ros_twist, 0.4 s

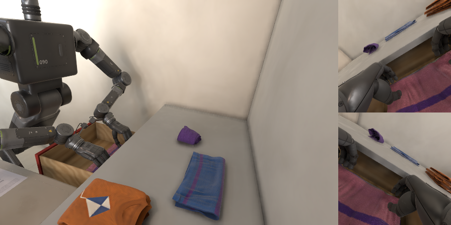R 391 -65 725, 32 18 -93, 94 8 34, 26, tips 15 26 125, 21 67 125, 4 67 126, -13 68 122, -28 70 109. L 374 104 726, 30 -12 -95, -95 -8 -29, 27, tips 15 -25 125, 21 -68 125, 4 -68 125, -12 -69 122, -27 -70 109. Base. Camera 875 -593 1304, -32 86 -40, 92 38 9

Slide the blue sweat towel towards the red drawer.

right_twist: {linear: {x: -0.022, y: -0.005, z: 0.061}, angular: {x: -0.03, y: 0.15, z: 0.00}}
right_gripper: {position: 0.026}
right_thumb: {thumb_x: 0.000, thumb_y: 0.000, thumb_z: 0.000}
right_index: {index_x: 0.000, index_y: 0.000, index_z: 0.000}
right_middle: {middle_x: 0.000, middle_y: 0.000, middle_z: 0.000}
right_ring: {ring_x: 0.000, ring_y: 0.000, ring_z: 0.000}
right_little: {little_x: 0.000, little_y: 0.000, little_z: 0.000}
left_twist: {linear: {x: -0.013, y: -0.001, z: 0.061}, angular: {x: 0.02, y: 0.02, z: 0.00}}
left_gripper: {position: 0.026}
left_thumb: {thumb_x: 0.000, thumb_y: -0.004, thumb_z: 0.000}
left_index: {index_x: 0.001, index_y: 0.004, index_z: 0.000}
left_middle: {middle_x: 0.000, middle_y: 0.004, middle_z: 0.001}
left_ring: {ring_x: 0.000, ring_y: 0.000, ring_z: 0.000}
left_little: {little_x: 0.000, little_y: 0.000, little_z: 0.000}
cmd_vel: {linear: {x: 0.000, y: 0.000}, angular: {z: 0.000}}
